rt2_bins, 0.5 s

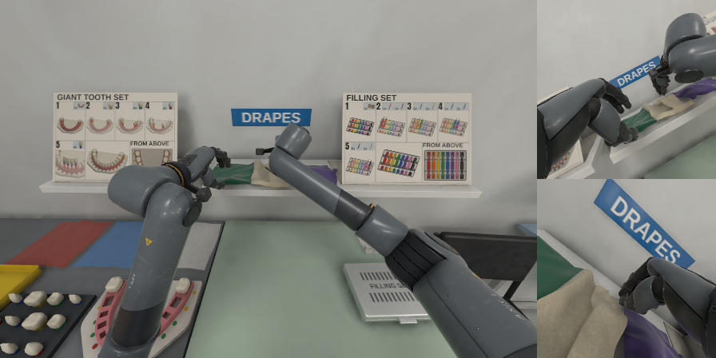R 794 -44 1161, 44 0 -90, 90 3 44, 0, tips 17 41 123, 24 52 124, 6 49 124, -13 41 61. L 599 123 1204, 60 -30 -74, -76 8 -65, 40, tips 17 -18 123, 26 -75 125, 6 -75 125, -13 -41 66. Base. Head 0 30. Camera 141 0 1452, 87 0 -50, 0 -100 0

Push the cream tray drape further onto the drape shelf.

0 127 128 119 128 128 128 255 128 134 126 128 125 128 128 125 127 128 128 128 128 128 128 128 128 128 148 128 128 128 128 128 128 128 128 128 128 128 128 128 128 128 128 128
